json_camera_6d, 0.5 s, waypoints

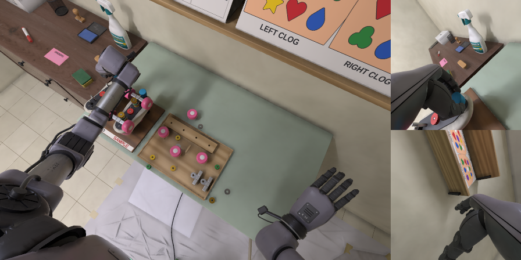R 369 165 547, 82 -18 55, 18 -82 -54, 96, tips 15 -12 123, 26 105 124, 5 106 125, -16 106 122, -40 102 103. L -344 -237 850, 0 36 93, 75 62 -24, 23, tips 16 -25 124, 22 -62 125, 5 -63 125, -11 -40 62, -27 -37 56. Base. Head 33 69. Camera 869, 0 -36 -93
{"right": {"position": [0.369, 0.165, 0.547], "rotation": [-0.547, -0.541, 0.639, 0.179, -0.821, -0.542], "gripper": 0.096, "thumb": [0.015, -0.012, 0.123], "index": [0.026, 0.105, 0.124], "middle": [0.005, 0.106, 0.125], "ring": [-0.016, 0.106, 0.122], "little": [-0.040, 0.102, 0.103]}, "left": {"position": [-0.344, -0.237, 0.850], "rotation": [0.666, -0.694, 0.272, 0.746, 0.621, -0.242], "gripper": 0.023, "thumb": [0.016, -0.025, 0.124], "index": [0.022, -0.062, 0.125], "middle": [0.005, -0.063, 0.125], "ring": [-0.011, -0.040, 0.062], "little": [-0.027, -0.037, 0.056]}, "base": [0.000, 0.000, 0.000], "head": [0.575, 1.201]}

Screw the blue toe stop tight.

{"right": {"position": [0.368, 0.165, 0.547], "rotation": [-0.546, -0.546, 0.636, 0.186, -0.819, -0.543], "gripper": 0.096, "thumb": [0.015, -0.012, 0.123], "index": [0.026, 0.105, 0.124], "middle": [0.005, 0.106, 0.125], "ring": [-0.016, 0.106, 0.122], "little": [-0.040, 0.102, 0.103]}, "left": {"position": [-0.344, -0.238, 0.849], "rotation": [0.992, 0.118, -0.052, -0.129, 0.926, -0.356], "gripper": 0.008, "thumb": [0.015, -0.041, 0.120], "index": [0.021, -0.055, 0.123], "middle": [0.005, -0.054, 0.121], "ring": [-0.011, -0.041, 0.058], "little": [-0.027, -0.038, 0.053]}, "base": [0.000, 0.000, 0.000], "head": [0.572, 1.200]}
